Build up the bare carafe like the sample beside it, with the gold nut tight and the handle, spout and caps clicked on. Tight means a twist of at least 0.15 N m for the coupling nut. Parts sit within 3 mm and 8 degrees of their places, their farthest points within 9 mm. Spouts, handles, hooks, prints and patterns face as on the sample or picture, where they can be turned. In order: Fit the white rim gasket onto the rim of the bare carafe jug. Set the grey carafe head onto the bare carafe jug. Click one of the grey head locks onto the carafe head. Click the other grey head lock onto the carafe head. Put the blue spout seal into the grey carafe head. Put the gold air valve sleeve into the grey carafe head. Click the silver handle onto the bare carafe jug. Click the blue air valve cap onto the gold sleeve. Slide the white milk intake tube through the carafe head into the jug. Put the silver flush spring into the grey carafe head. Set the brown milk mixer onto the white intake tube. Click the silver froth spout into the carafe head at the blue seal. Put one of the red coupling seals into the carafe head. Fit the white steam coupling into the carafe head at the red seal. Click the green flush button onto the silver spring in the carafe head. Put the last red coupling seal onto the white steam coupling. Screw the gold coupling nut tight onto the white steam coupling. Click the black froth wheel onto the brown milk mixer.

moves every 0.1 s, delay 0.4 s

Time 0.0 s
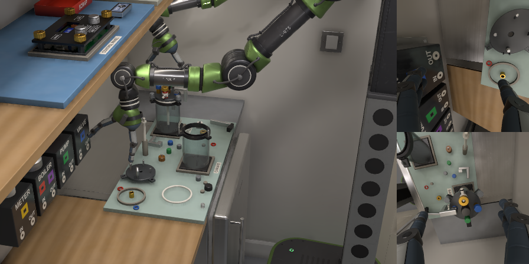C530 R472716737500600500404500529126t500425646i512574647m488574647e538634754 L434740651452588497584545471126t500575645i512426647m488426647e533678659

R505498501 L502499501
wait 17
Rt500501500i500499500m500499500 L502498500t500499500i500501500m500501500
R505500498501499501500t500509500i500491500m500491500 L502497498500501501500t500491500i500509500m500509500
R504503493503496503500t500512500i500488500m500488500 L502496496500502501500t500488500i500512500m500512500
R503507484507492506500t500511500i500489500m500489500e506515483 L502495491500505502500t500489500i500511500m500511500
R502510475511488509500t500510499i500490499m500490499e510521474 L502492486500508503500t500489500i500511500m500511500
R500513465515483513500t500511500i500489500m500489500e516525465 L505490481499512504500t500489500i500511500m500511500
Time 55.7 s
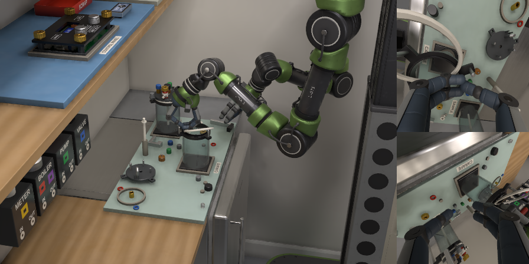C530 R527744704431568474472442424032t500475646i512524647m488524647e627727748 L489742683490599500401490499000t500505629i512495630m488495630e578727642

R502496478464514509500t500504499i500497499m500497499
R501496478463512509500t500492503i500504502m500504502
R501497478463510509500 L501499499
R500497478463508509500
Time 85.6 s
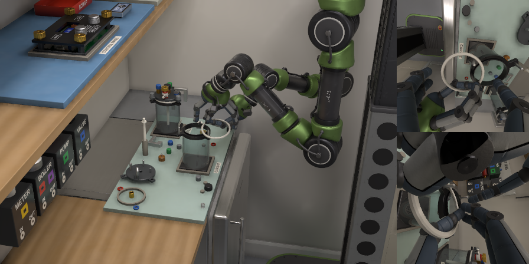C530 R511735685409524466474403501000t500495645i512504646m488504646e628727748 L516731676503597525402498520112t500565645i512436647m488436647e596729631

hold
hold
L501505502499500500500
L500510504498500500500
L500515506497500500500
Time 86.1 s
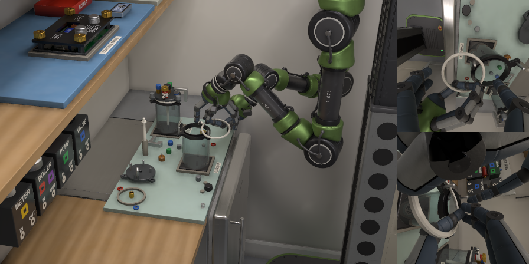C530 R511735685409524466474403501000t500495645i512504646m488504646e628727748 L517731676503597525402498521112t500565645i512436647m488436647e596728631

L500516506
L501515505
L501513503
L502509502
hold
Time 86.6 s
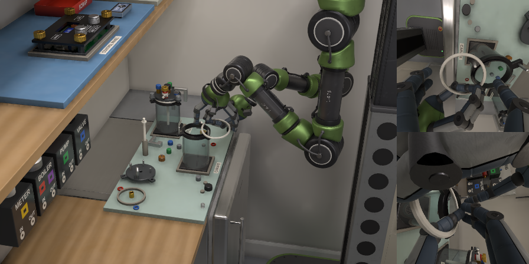C530 R511735685409524466474403501000t500495645i512504646m488504646e628727748 L516734677503597523402498520112t500565645i512436647m488436647e597728631

hold
hold
hold
Lt500495500i500504500m500505500
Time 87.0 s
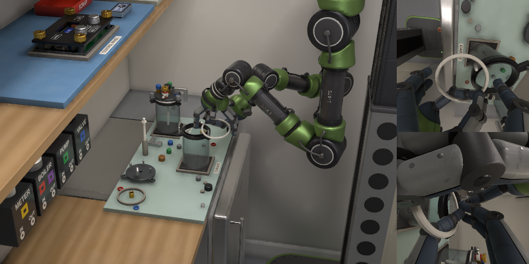C530 R511735685409524466474403501000t500495645i512504646m488504646e628727748 L516739678503597522402499521112t500565645i512436647m488436647e598728630

hold
Lt500495500i500504500m500505500
Lt500495500i500504500m500505500
Lt500495500i500505500m500505500
Lt500495500m500505500
Lt500495500i500505500m500505500
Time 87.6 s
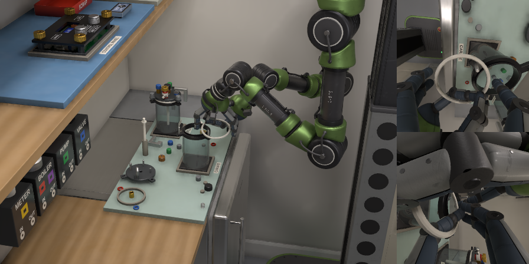C530 R511735685409524466474403501000t500495645i512504646m488504646e628727748 L516739679503597522402498521106t500562645i512439647m488440647e599728630

Lt500495500i500505500m500505500
Lt500500501i500505500m500501500
Lt500497500i500501500m500502500
Lt500493501i500503501m500505501
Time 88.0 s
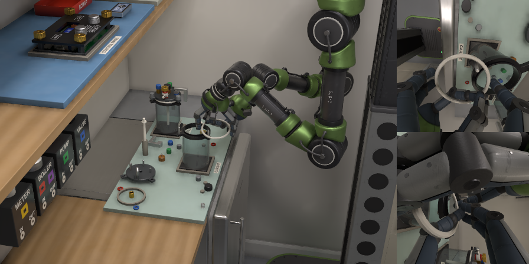C530 R511735685409524466474403501000t500495645i512504646m488504646e628727748 L516739679503597522402498521095t500557645i512443647m488445646e599728630

hold
Li500504501
Li500505500m500506500
Lt500494500
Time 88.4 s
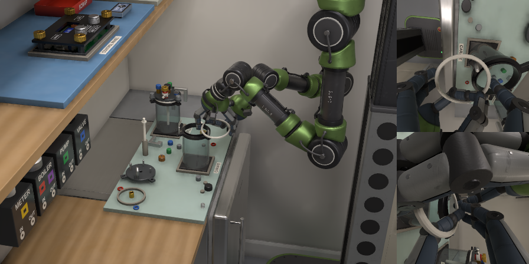C530 R511735685409524466474403501000t500495645i512504646m488504646e628727748 L516739679503597522402498521093t500556646i512446646m488446646e599728630

hold
hold
hold
R501499499i500498500 L501498500
R501499498t500497500i500502500m500502500 L500497500
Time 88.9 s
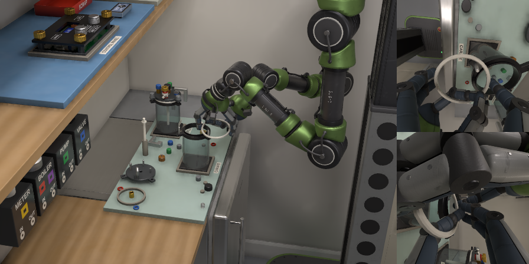C530 R511735685409524466474403501000t500495645i512504646m488504646e628727748 L516739679503597522402499521091t500554646i512446647m488446646e599728630

Rt500490501i500509501m500510501 L500495499
Rt500485501i500514501m500515501 L500494499
R501499499t500487501i500513501 L501493499
Rt500490500i500509500m500508500 L501492500t500493500i500504500m500506500
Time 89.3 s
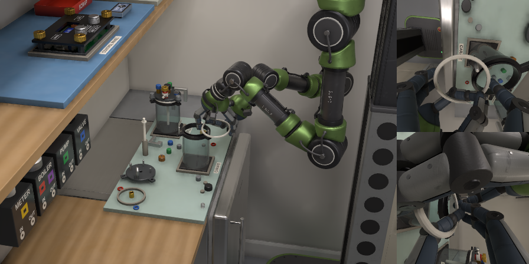C530 R511735685409524466474403501000t500495645i512505646m488504646e628727748 L516739679503597522402499521090t500554645i512447647m488447646e599728630

R502498500t500496500 L501492500t500494500i500505500m500505500
R502498500t500499500 L501493500t500496499m500505500
Lt500495494i500505499m500505496
Lt500496493i500505497m500505494
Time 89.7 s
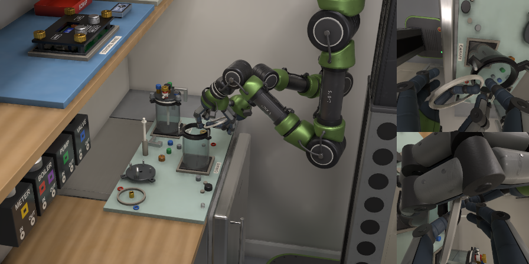C530 R511735685409524466474403501016t500483646i512515647m488516647e627728748 L516738678503597522402498520082t500549646i512450647m488451646e598728630

Lt500496493i500505495m500505493
Lt500496493i500505493m500504493
Lt500495493i500504493m500505493
Lt500495493i500504493m500505493
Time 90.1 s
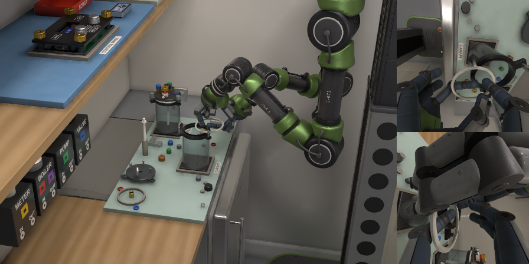C530 R511734685409524466474403501023t500479646i512520647m488519647e627728748 L516735678503597522402498521071t500543644i512454647m488457646e597728631

Lt500495494i500504493m500505493
Ri500499500 Lt500500501i500505493m500504496
Li500505495m500504498
Li500505498m500504500
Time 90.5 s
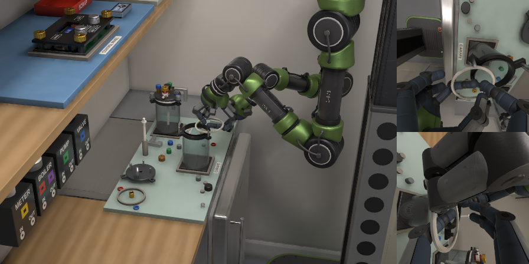C530 R511734685409524466474403501023t500479646i512520647m488519647e627728748 L516735678503597522402498521058t500537635i512462640m488464637e596728631

Li500505499m500505500
Li500505500m500505500
Li500505500m500505500
Li500505500m500505500
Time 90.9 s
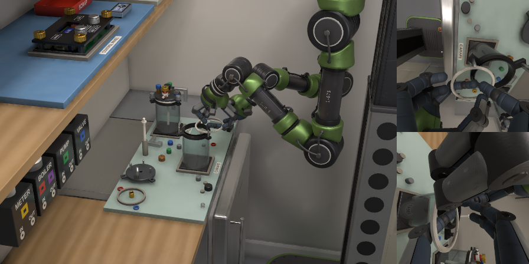C530 R511734685409524466474403501023t500479646i512520647m488519647e627727748 L516735678503597522402499521050t500536633i512468631m488469631e596728631

Li500505500m500505500
Li500505500m500505500
Li500505500m500505500
Li500505500m500505500
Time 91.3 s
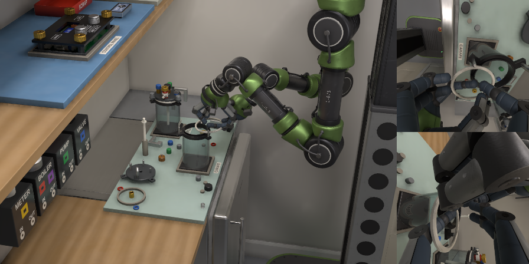C530 R511734685409524466474403501023t500479646i512519647m488519647e627728748 L516735678503597522402499521046t500536634i512472631m488474631e596728631

Li500505500m500505500
Li500505500m500505500
Li500505500m500505500
Li500505500m500505500
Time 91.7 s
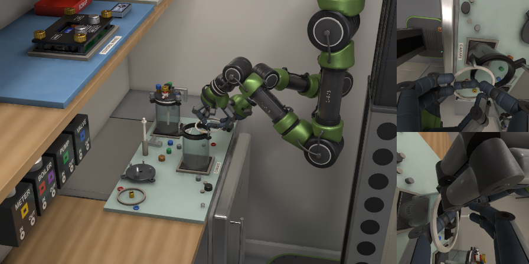C530 R511734685409524466474403501023t500479646i512519647m488519647e627728748 L516735678503597522402499520040t500536634i512479631m488480631e596728631

Ri500499499 Li500505500m500505500
Li500505500m500505500
Li500505500m500505500
Li500505500m500505500
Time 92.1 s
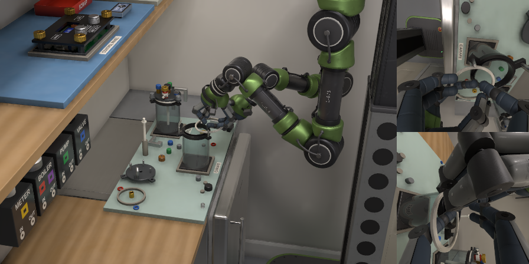C530 R511734685409524466474403501023t500479646i512519647m488519647e627728748 L516735678503597522402499520034t500536634i512484631m488486631e596728631

Ri500501501 Li500505500m500505500
Lt500499499i500501499m500501499
Lt500495498i500501499m500501499
Lt500499499i500501499m500501499
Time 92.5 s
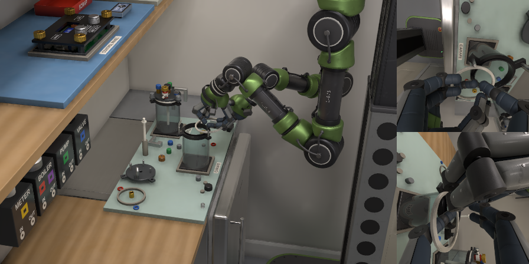C530 R511734685409524466474403501023t500479646i512519646m488519647e627728748 L516735678503597522402499521028t500536634i512490631m488491631e596728631

Lt500497500i500503499m500503499
Lt500497500
hold
Lt500501500i500499501m500499501
Lt500499499i500500501m500500501
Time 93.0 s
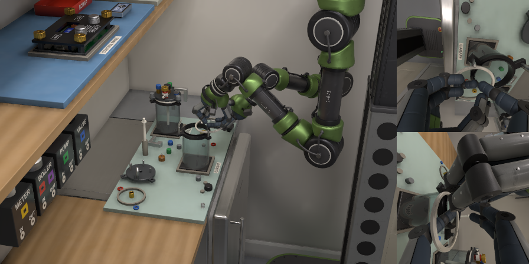C530 R511734685409524466474403501023t500479646i512520647m488519647e627727748 L516735678503597522402499520023t500535633i512494630m488495630e596728631

Lt500498499i500501500m500501500
Ri500499500 Lt500497499
Lt500501500i500500501m500500501
Lt500499500i500501500m500501500
Lt500497499i500501499m500501499
Lt500501500i500500501m500498500
Lt500499500i500501500m500501500
Ri500499499 Lt500497499i500502499m500502499
Lm500503499
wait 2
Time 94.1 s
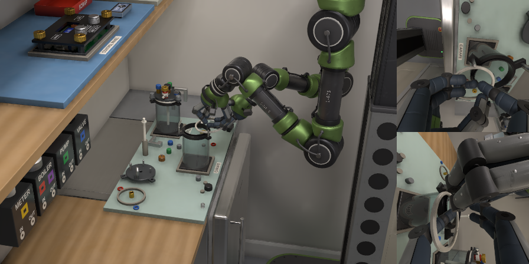C530 R511734685409524466474403501023t500479646i512520647m488519647e627727748 L516735678503597522402499520020t500534633i512496630m488498630e596728631

Ri500499500 Lt500503500i500498501m500496501
Lt500500499i500500501m500499501
Lt500498499i500501500m500501500
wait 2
Ri500498501 Lt500497499
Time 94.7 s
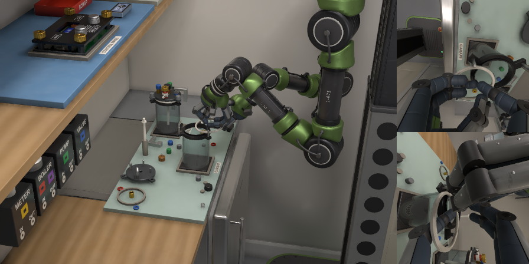C530 R511734685409524466474403501023t500479646i512520646m488519647e627727748 L516735678503597522402499521017t500533632i512498629m488500629e596728631

Lt500501500i500499501m500499501
Lt500498499i500501500m500500501
Lm500501500
hold
Lt500497498
Lt500501500i500499501m500499501
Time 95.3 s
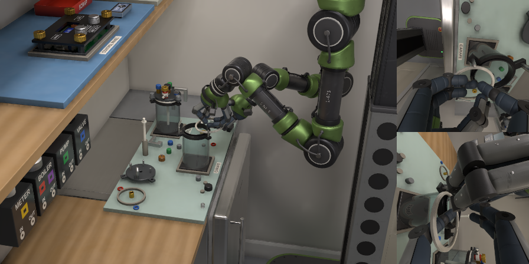C530 R511734685409524466474403501023t500479646i512519647m488519647e628727748 L516736678503597522402499520016t500533632i512499629m488500630e596728631

Lt500499499i500500501m500501500
Ri500498499 Lt500497499i500501499
Li500501499
Li500502499m500501499
Li500501500
hold
Lt500501500i500498501m500499501
Ri500499500 Lt500498499i500500501m500500501
Lt500497499i500501500m500501500
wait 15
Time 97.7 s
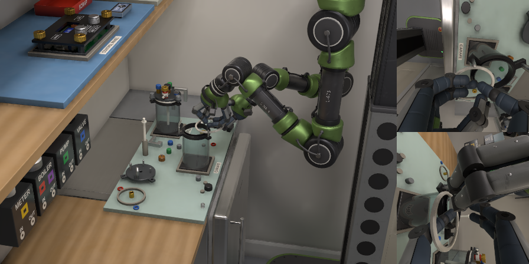C530 R511734685409524466474403501023t500479646i512520646m488519647e628727748 L516736678504597522402499520013t500532631i512501629m488503629e596728631

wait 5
L501498498t500499500i500498502m500497502
L501497495t500509507i500480512m500480512
L500492490t500519512i500452518m500451518
L498487486t500525513i500443515m500443515
Ri500501500 L496482482500497501500t500523508i500457506m500456506
Ri500501500 L495480479500493501500i500474499m500473499
L493483476501483501500
L491487475501473501500
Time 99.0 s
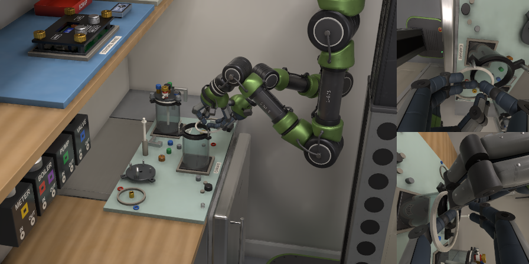C530 R511734685409524466474403501023t500479646i512519647m488519647e627727748 L516735677503597522402499521038t500540637i512485641m488486641e596728631

L489493476503463502500m500498500
L488497478504458503500
L487501480507455504500
L486503482508455505500
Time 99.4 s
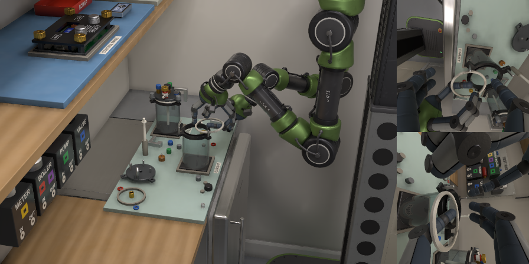C530 R511734685409524466474403501023t500479646i512519647m488519647e627728748 L514729671501597523401498514105t500563645i512440647m488440647e594729632

L485504484510455505500
L484504486512456505500
L483505488515456504500
L483505489517457504500
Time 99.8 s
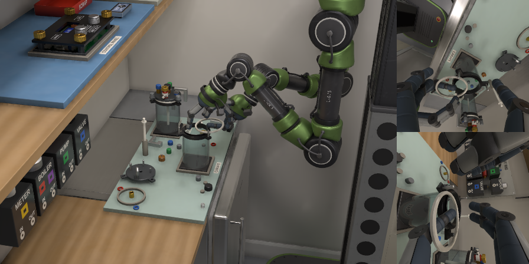C530 R511734685409524466474403501023t500479646i512519647m488519647e627728748 L510728663488596525405496470108t500563645i512438646m488438647e596728631

L483505491519458504500
L483505491520459504500
L483505493522460504500
L482504494524461504500
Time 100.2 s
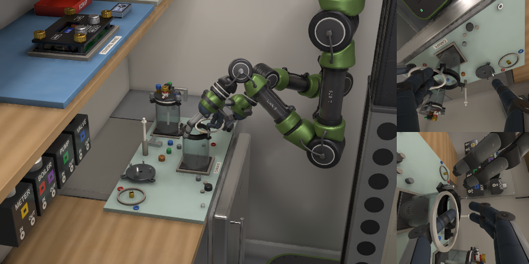C530 R511734685409524466474403501023t500479646i512519647m488519647e627728748 L504729659470592527431499428108t500563645i512438646m488438647e598728631

L482503495526462503500
L482503496528463503500
L482502497530464502500
L483502499531465501500
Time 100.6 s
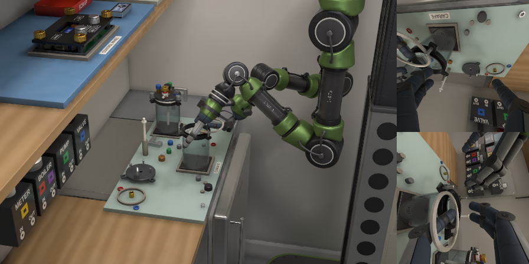C530 R511734685409524466474403501023t500479646i512519647m488519647e627728748 L498731656453584529470516406108t500563645i512438646m488438647e597728631

L484501501533467500500
L485500502534468499500
L486499504535469497500
L487498505535470495500
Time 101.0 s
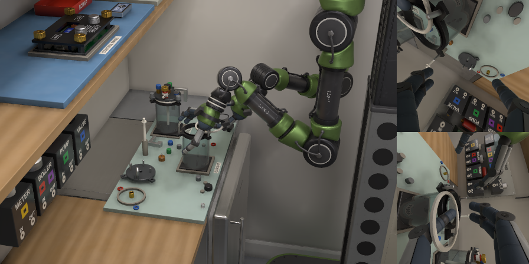C530 R511734685409524466474403501023t500479646i512519647m488519647e627728748 L491732654438573530508544411108t500563645i512438646m488438647e595729632

L489497507536471493500
L491496509536471492500
L494495511536471489500
L496494513535472486500
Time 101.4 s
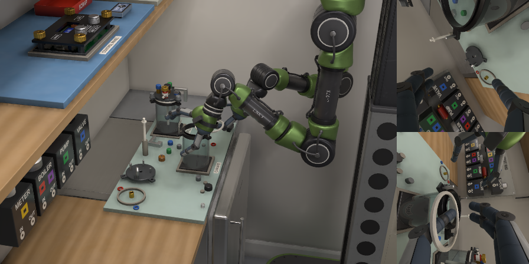C530 R511734685409524466474403501023t500479646i512519647m488519647e627728748 L485732655427561530537572441108t500563645i512438646m488438647e592729633

L499493514535472484500
L502493516534472481500
L506493517533472479500
L509493518531472477500
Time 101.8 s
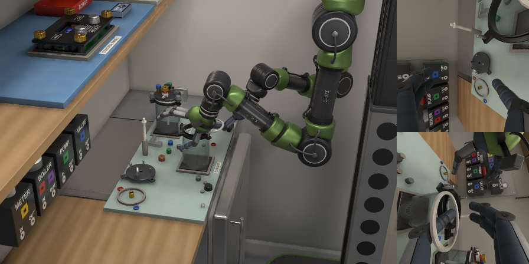C530 R511734685409524466474403501023t500479646i512519647m488519647e627728748 L482731658422556528555583489108t500563645i512438646m488438647e589728633

L512492519528471475500
L515492520526470473500
L518493520524469471500
L520494520522468470500
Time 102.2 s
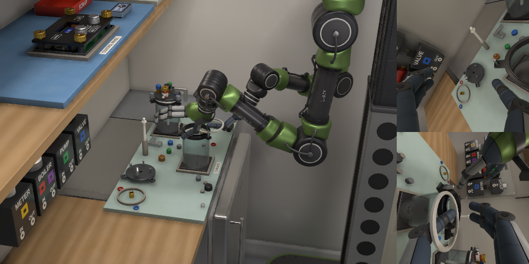C530 R511734685409524466474403501023t500479646i512519647m488519647e627728748 L481729663425560526565566538108t500563645i512438646m488438647e586728633

L522495520519467469500
L523495520516466468500
L525496520513465468500
L526496520510465468500
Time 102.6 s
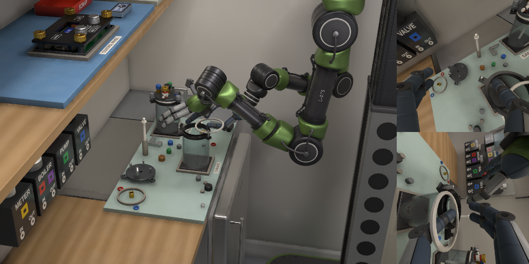C530 R511734685409524466474403501023t500479646i512519647m488519647e627727748 L485727668434571523562535571108t500563645i512438646m488438647e583728634

L528497520507464468500
L528498519504464468500
L529500518501464468500
L528501517498466470500
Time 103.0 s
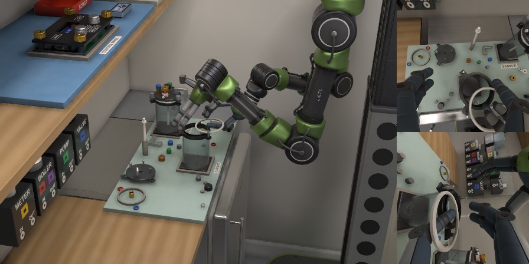C530 R511734685409524466474403501023t500479646i512519647m488519647e627727748 L493726675456588518531497595108t500563645i512438646m488438647e580728635

L525502515497470474500
L522503513496475478500
L517506509496482484500
L511508505497488490500
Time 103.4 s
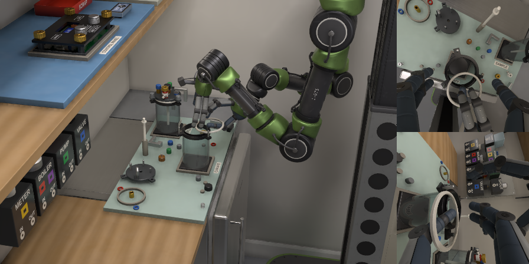C530 R511734685409524466474403501023t500479646i512519647m488519647e627727748 L501726680480597512494487599108t500563645i512438646m488438647e577727637

L506512502498494495500
L504514500
L502512500
L501508500
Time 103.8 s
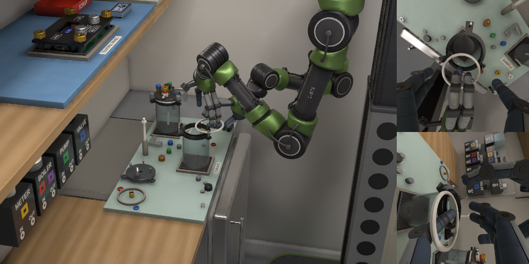C530 R511734685409524466474403501023t500479646i512519647m488519647e627727748 L510727686508599506457498590108t500563645i512438646m488438647e574726640

L501504500
L501502500
hold
hold
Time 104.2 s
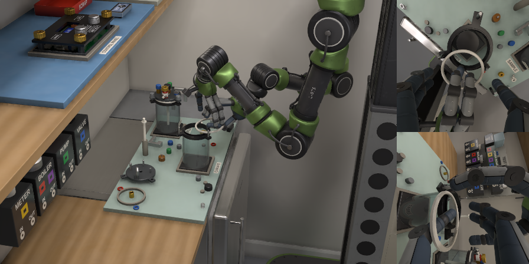C530 R511734685409524466474403501023t500479646i512519647m488519647e627727748 L511731686512599505453501588108t500563645i512438646m488438647e576727640

hold
hold
hold
L501507500
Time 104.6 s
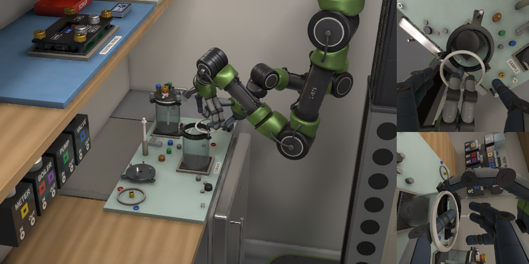C530 R511734685409524466474403501023t500479646i512519647m488519647e627727748 L511733686512599505453502588108t500563645i512438646m488438647e577727640

L501515499499500501500
L501521499
L502520499499500502500
L502514499
hold
L501502500
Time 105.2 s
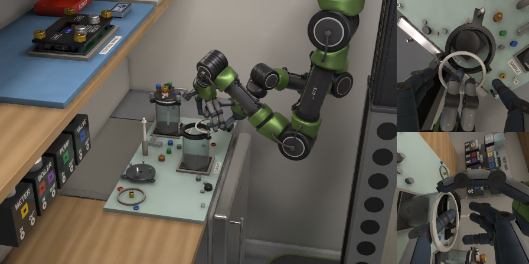C530 R511734685409524466474403501023t500479646i512519647m488519647e627727748 L511735686512599505453502588108t500563645i512438646m488438647e578727639

hold
hold
hold
Lt500494500i500505500m500505500
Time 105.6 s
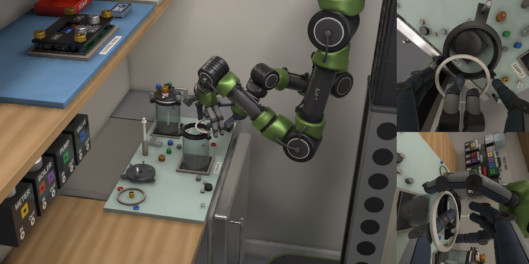C530 R511734685409524466474403501023t500479646i512519647m488519647e627727748 L511740686511599504453502588108t500563645i512438646m488438647e581728638

hold
Li500505500m500505500
Lt500494500i500506500m500505500
Lt500494500i500506500m500505500
Lt500494500i500506500m500505500
Lt500499500i500501500m500501500
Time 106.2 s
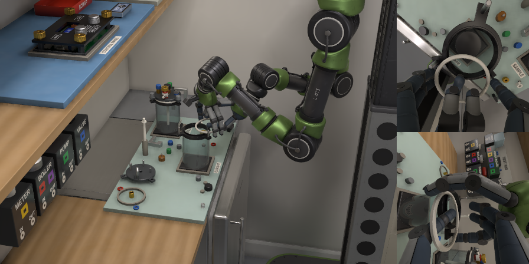C530 R511734685409524466474403501023t500479646i512519647m488519647e627727748 L511740686511599504453501588099t500559645i512443646m488442647e582728638

Lt500495501i500503501m500503501
Lt500494501i500504501
Lt500493501i500505501m500504501
Lm500504500
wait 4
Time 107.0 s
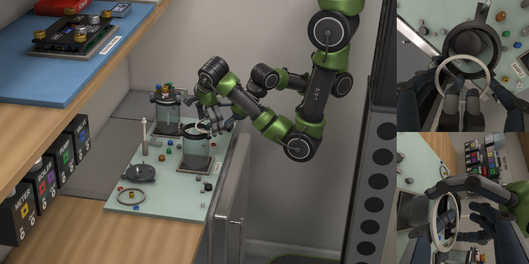C530 R511734685409524466474403501023t500479646i512519647m488519647e627727748 L511740686511599504453501588092t500555645i512446647m488446647e582728638

L500500499
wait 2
L501498499
L501497499
L501494499
L501492499
L501490499
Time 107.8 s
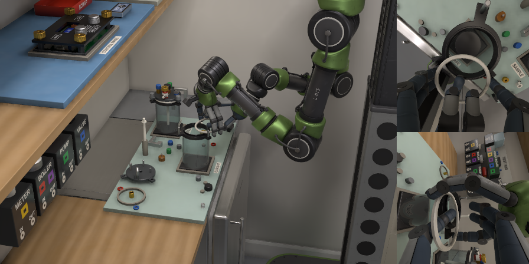C530 R511734685409524466474403501023t500479646i512519647m488519647e627727748 L511740686511599504453501588092t500555645i512447647m488446647e581728638

L501489500
L501490500
R503499501 L501491500
R510499504 L501494500
